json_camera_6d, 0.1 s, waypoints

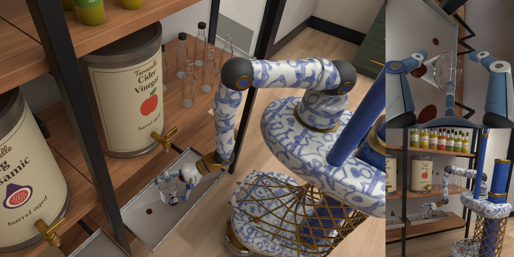R -100 220 1058, -84 49 24, -44 -87 23, 90, tips 0 -56 147, 44 25 147, -45 27 147. Camera 1000, 5 -69 -73
{"arm": {"position": [-0.100, 0.220, 1.058], "rotation": [-0.327, -0.088, -0.941, -0.439, -0.868, 0.233], "gripper": 0.090, "thumb": [0.000, -0.056, 0.147], "index": [0.044, 0.025, 0.147], "middle": [-0.045, 0.027, 0.147]}}

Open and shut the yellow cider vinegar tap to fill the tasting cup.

{"arm": {"position": [-0.096, 0.214, 1.054], "rotation": [-0.336, -0.094, -0.937, -0.426, -0.872, 0.241], "gripper": 0.092, "thumb": [0.000, -0.054, 0.147], "index": [0.046, 0.027, 0.147], "middle": [-0.046, 0.027, 0.147]}}
